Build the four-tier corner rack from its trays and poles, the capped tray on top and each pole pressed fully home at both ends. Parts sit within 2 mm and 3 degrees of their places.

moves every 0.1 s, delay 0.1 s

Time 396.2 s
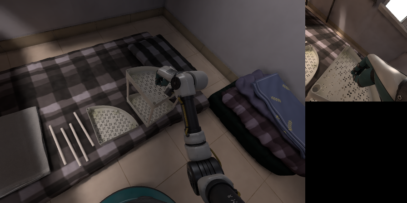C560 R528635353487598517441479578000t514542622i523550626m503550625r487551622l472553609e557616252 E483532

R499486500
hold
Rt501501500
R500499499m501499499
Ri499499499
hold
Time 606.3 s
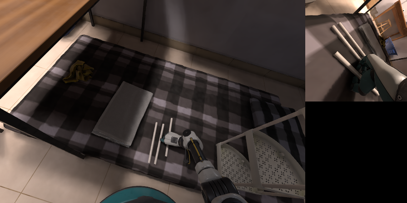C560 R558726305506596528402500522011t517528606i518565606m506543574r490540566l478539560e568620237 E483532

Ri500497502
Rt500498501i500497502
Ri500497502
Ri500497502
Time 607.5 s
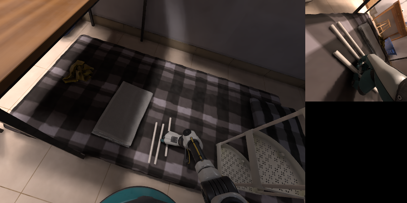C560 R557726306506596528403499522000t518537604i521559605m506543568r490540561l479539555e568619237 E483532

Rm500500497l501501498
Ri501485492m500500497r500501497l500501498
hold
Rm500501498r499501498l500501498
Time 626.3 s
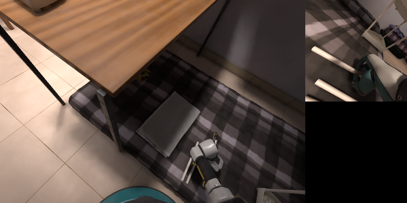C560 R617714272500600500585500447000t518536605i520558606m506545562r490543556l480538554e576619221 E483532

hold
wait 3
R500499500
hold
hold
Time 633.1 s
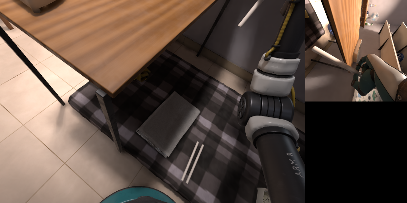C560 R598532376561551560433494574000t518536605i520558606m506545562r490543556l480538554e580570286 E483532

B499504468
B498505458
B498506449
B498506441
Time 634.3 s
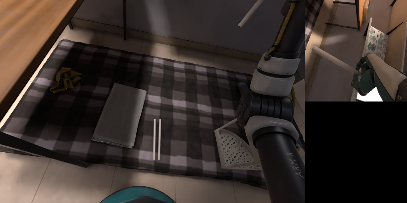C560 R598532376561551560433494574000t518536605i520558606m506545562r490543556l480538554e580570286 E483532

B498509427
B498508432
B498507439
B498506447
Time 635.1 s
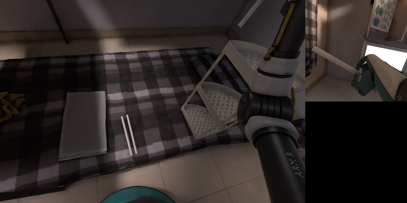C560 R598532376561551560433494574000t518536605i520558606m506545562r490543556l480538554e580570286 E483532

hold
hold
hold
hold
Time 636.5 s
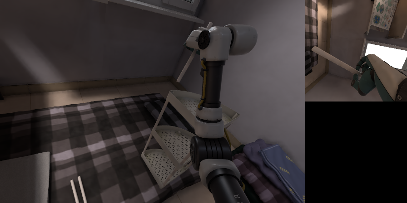C532 R546542395538551577412494548000t518536605i520558606m506545562r490543556l480538554e558580305 E462509

hold
hold
hold
hold
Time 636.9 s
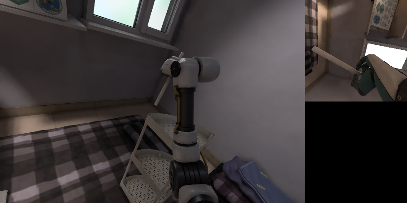C528 R536544398534551579410494542000t518536605i520558606m506545562r490543556l480538554e554582308 E459506

hold
R493491499501498501500
R487484499502497502500
R489474501502498504500
R497472503501499504500
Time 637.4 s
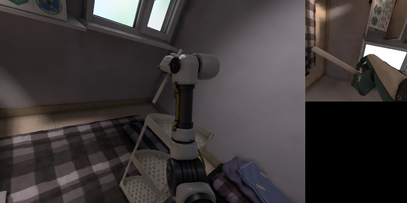C528 R533539398530551581409491540000t518536605i520558606m506545562r490543556l480538554e550579309 E459506

R508490503499501501500
R512515501498503498500
R507530499499503496500
R498531497500501496500
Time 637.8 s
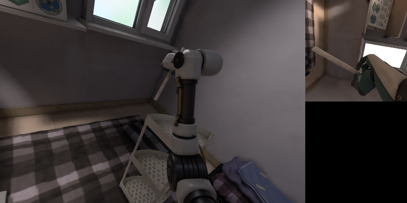C528 R536542399533552579410492542000t518536605i520558606m506545562r490543556l480538554e552580308 E459506

R494526496
R496520497
R499511498
hold
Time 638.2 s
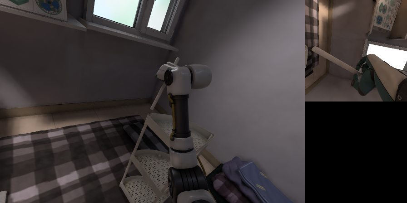C528 R534552399534551579410494542000t518536605i520558606m506545562r490543556l480538554e556587306 E459506

hold
R500502499501500500500
R501507499502500500500
R501510499
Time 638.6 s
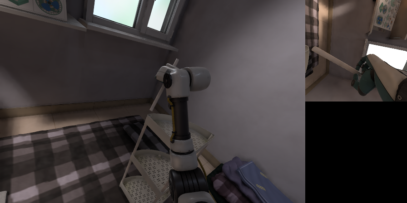C528 R535553399534550580410494542000t518536605i520558606m506545562r490543556l480538554e557589305 E459506

R501508499502500500500
R500507499
R500506499
R500504499
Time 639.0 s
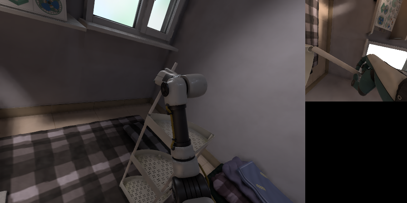C528 R535557399534549580410493542000t518536605i520558606m506545562r490543556l480538554e560592303 E459506

R501502499
R501500500
R501499502
R501499503
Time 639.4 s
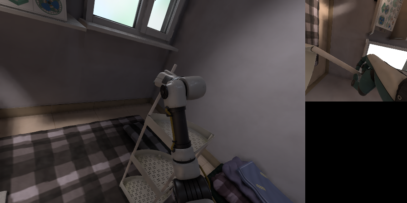C528 R535559400534549580410493542000t518536605i520558606m506545562r490543556l480538554e561592303 E459506

R501499502501500499500
R499497497504500498500
R497495491507500497500
R495493487510500496500
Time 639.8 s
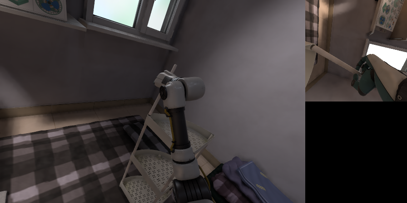C528 R535558399535544583409493542000t518536605i520558606m506545562r490543556l480538554e561594302 E459506

R495493486511500496500
R494494485511500496500
R494494485511500495500
R494495485512500495500
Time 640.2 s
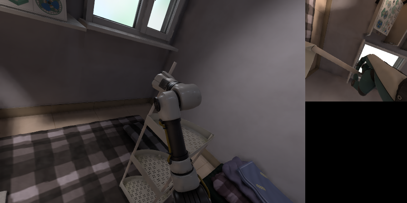C528 R533556394537529588409492541000t518536605i520558606m506545562r490543556l480538554e563600298 E459506

R495495485512500495500
R495496486510500496500
R495497487509500496500
R495498488509500496500
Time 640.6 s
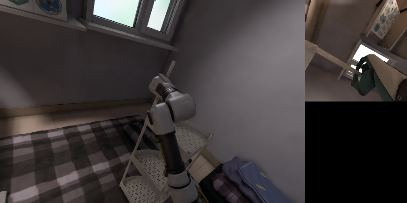C528 R530554389538513591408492540000t518536605i520558606m506545562r490543556l480538554e565605293 E459506

R495499489508500497500
R496498490507500497500
R497498490506500498500
R497499492505500498500
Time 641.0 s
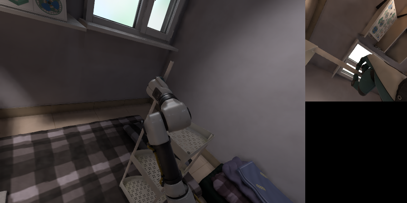C528 R529554385539502592408492539000t518536605i520558606m506545562r490543556l480538554e565609289 E459506

R498499495
R499498497
hold
hold
R500498499
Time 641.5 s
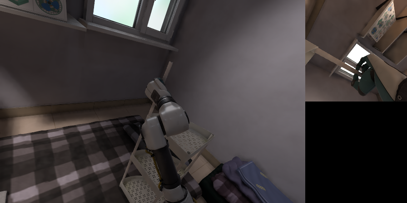C528 R528554384539499592408492539000t518536605i520558606m506545562r490543556l480538554e565611288 E459506

hold
R500500499
R500503499
R500505499
R500506499
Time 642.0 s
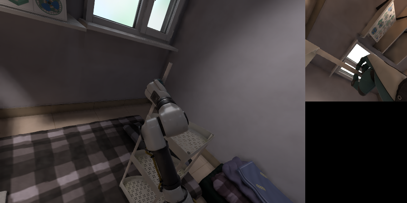C528 R528556384539499592408492539000t518536605i520558606m506545562r490543556l480538554e566611288 E459506

R500506499
R500507499
R500506499
R500506498499500500500
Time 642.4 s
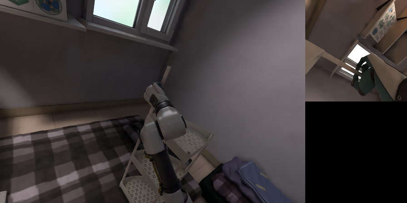C528 R528559384539499592408492538000t518536605i520558606m506545562r490543556l480538554e567613286 E459506

R500506499
hold
R500503501
R500501501
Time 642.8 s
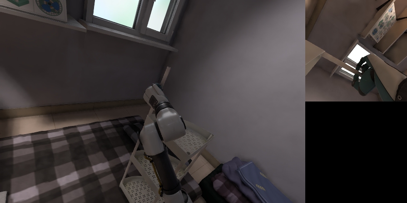C527 R528559384539499592408492538000t517536605i520558606m506545562r490543556l480538554e567613286 E459506

hold
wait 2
Rt502508496i501491496l499500500
Rt499500500i500499500l500500501
Rt500498500i500502500l501500500
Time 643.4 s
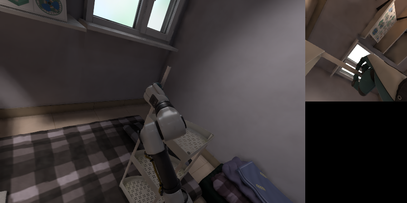C528 R528559384539500592408492538001t517535605i520559607m506545562r490543556l479538554e567612286 E459506

Rt501496501i500504499l501500500
Rt500489500i499510499m500499503r500499502l500500501
Rt500489500i498511500m500499507r500498506l500500503
Rt500493501i498507501m500498507r500499504
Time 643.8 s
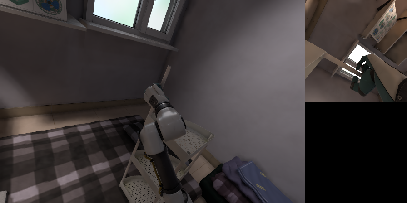C528 R528560384539500592408493539016t517525606i519569607m506544566r490542559l479538556e567612286 E459506

Rt500498501m500500506r500497504
Rm500500505r500498504l500500501
Ri499500500r500499505
Rl500501501
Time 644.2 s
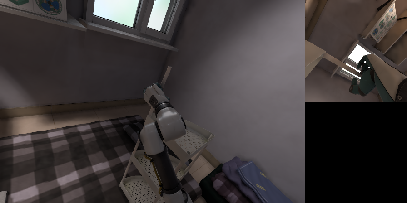C528 R528560384539500592408493539019t517523607i517571607m506543573r490540564l479538558e567613286 E459506

hold
Rm500500501l500501501
hold
R498498494l500500501
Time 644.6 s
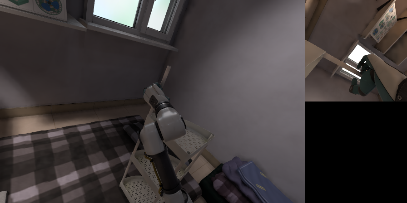C528 R528560384539500592408493539019t517523607i517571607m506543574r490540566l478539559e567613286 E459506

R495498486
R492495479
R490491476
R490483477
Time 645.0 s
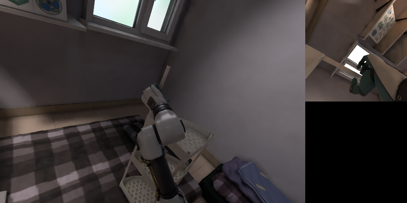C528 R526558377539500592408493539019t517523607i517571607m506543574r490540566l478539559e563616284 E459506

R491474479
R493471482
R494475485
R496483490
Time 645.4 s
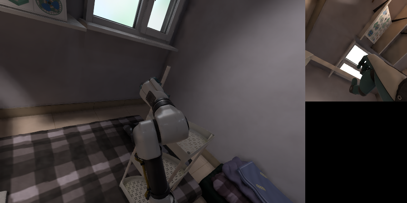C528 R522549370539500592408493538019t517523607i517571607m506543574r490540566l478539559e551615286 E459506

hold
hold
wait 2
B500500501
B502503507
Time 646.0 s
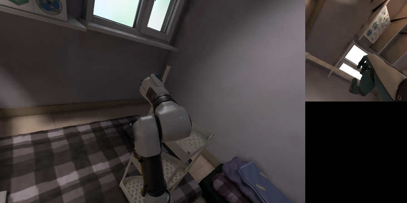C528 R522547369539500592408493539019t517523607i517571607m506543574r490540566l478539559e549614287 E459506

B505510520
B509517535
B512524550
B515529560
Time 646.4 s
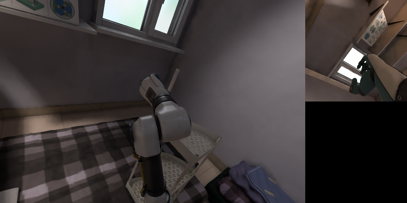C528 R522547369539500592408493538019t517523607i517571607m506543574r490540566l478539559e543614287 E459506

B516533568
B517535574
B517536576
B517536574
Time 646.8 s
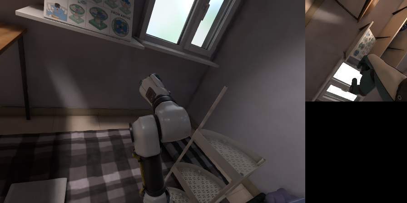C528 R522547369539500592408493539019t517523607i517571607m506543574r490540566l478539559e543614287 E459506

B516534569
B515530562
B512524551
R502498499 B509518539
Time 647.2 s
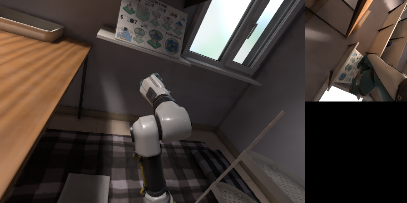C528 R522547369539500592408493539019t517523607i517571607m506543574r490540566l478539559e547614287 E459506

B506511525
hold
hold
hold
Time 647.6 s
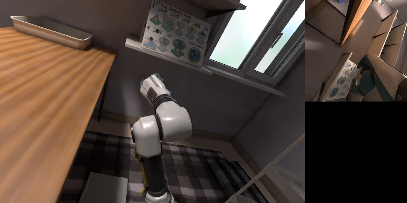C528 R523547369539500592408493539019t517523607i517571607m506543574r490540566l478539559e551614287 E459506

hold
hold
E500503
E499520
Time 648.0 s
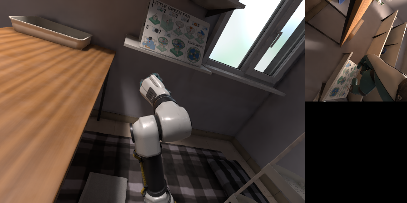C528 R522547369539500592408493539019t517523607i517571607m506543574r490540566l478539559e549614287 E459506

E498550
E496585
E495612
E495622
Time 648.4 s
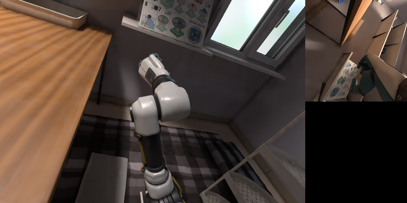C539 R519542371538500593408493538019t517523607i517571607m506543574r490540566l478539559e547609289 E458518

E496613
E497585
hold
hold
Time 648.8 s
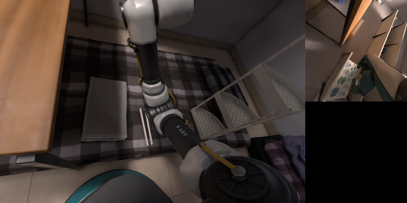C560 R514535378537500593407493536019t517523607i517571607m506543574r490540566l478539559e543602296 E457544

hold
hold
hold
hold
hold
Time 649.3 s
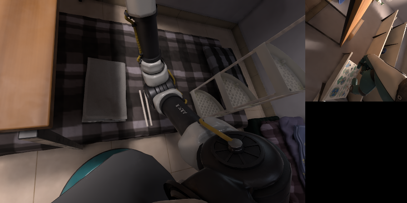C562 R514534378536500593407493536019t517523607i517571607m506543574r490540566l478539559e543601297 E457547

R504505498499503502500t500501500i500499500
R508512497498506505500t501506499i501495499m500500498r500500498l501501499
R512522495497509509500t500503499i500498499m500500499r500500499l501501500
R516528494497512511500t501507498i501494498m500500498r500500498l500501499
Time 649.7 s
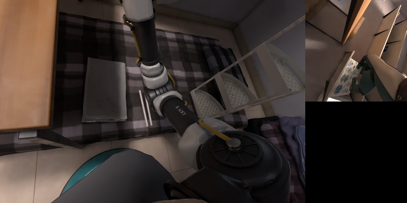C562 R517540378543505590411487543013t517527606i517568607m506543573r490540565l479539559e544604294 E457547

R517534493497513512500t500499500i500499500m500500501r500500501l500500501
R517536493496514513500t500503499i500495499m500500498r500501499l500500499
R517539494496515514500t500497501i500503502m500500501r500500501l500499501
R517541494496515514500i499503502r500500501
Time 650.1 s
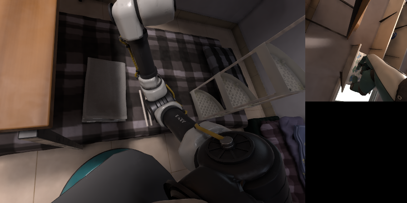C562 R525556375558519580425474561010t517529605i518565606m507543572r490540565l479539559e548611285 E457547

R516543494496514514500
R516544494496514515500i500501500
R515545495497514515500
R515546495498514515500
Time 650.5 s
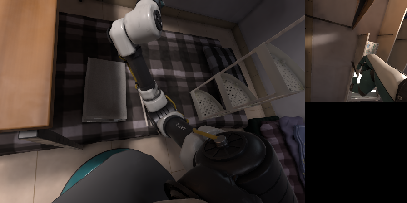C562 R532575372566536566445464575014t517526606i517568608m506543574r490540566l478539560e553615277 E457547

R514548496498514515500
R514549496498514515500
R515549496498513515500
R516551495499514515500
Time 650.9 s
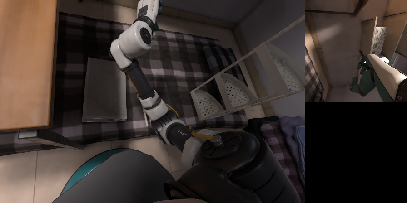C562 R538597370568552551469457585014t517526606i517568608m506543574r490540566l478539560e557618270 E457547

R516551495499514515500
R516551495499514516500
R517551495500513516500
R518551493500514515500
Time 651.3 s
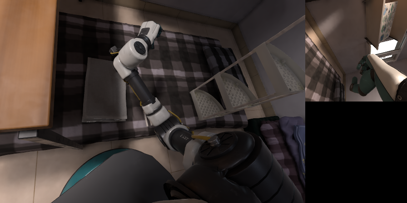C562 R545620368564567538496454588014t517526606i517568608m506543574r490540566l478539560e560619265 E457547

R518551492500514514500
R518551491500514514500
R519551489500515514500
R519550488500515515500
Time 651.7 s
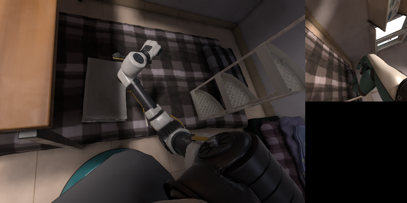C562 R552642364556579526523455586014t517526606i517568608m506543574r490540566l478539560e562619262 E457547

R519549487500515514500
R518547486500515514500
R518546483500515513500
R518546481500516513500
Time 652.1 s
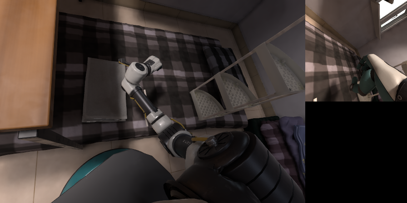C562 R559664358543589515550463578014t517526606i517568608m506543574r490540566l478539560e564619260 E457547

R517545480500516513500
R516543480500516513500
R515541478500516512500
R514540476500517511500
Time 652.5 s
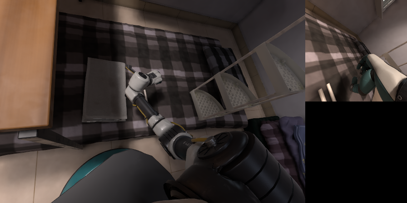C562 R566683349529595507572473564014t517526606i517568608m506543574r490540566l478539560e564620258 E457547

R512539475500517511500
R511537475500517511500
R510535473500517511500
R509533473500517511500
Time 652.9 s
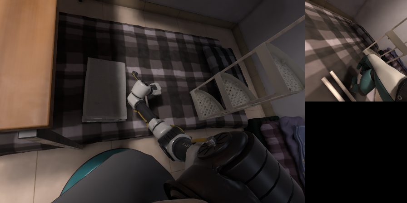C562 R570699338515599502589486544014t517526606i517568608m506543574r490540566l478539560e563620256 E457547

R507531473500517510500
R506527476500515509500
R503520480500512507500
R502513485499509505500
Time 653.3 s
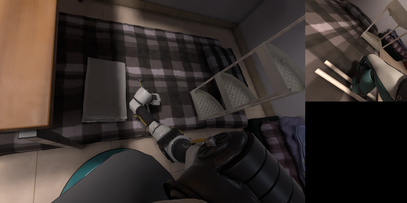C562 R572711328502600500597498524014t517526606i517568608m506543574r490540566l478539560e562621255 E457547

R500506492
hold
R500498500500500500500
hold
hold
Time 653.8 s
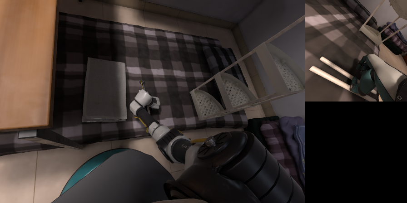C562 R571713326500600499598500520014t517526606i517568608m506543574r490540566l478539560e562621255 E457547

hold
hold
R500498501
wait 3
R500508499
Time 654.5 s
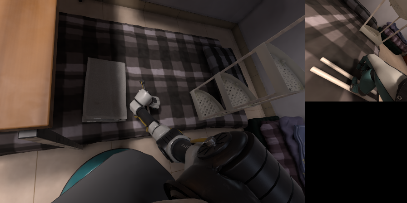C562 R571713327500600499598500520014t517526606i517568608m506543574r490540566l478539560e562621256 E457547

R500519498
R499522498
R500517499
R500513500
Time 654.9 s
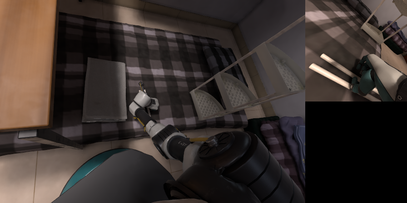C562 R571721326500600499598500520014t517526606i517568608m506543574r490540566l478539560e555621261 E457547

R500511499
R499509497
R499509495500501499500t503497502
Rt504496503
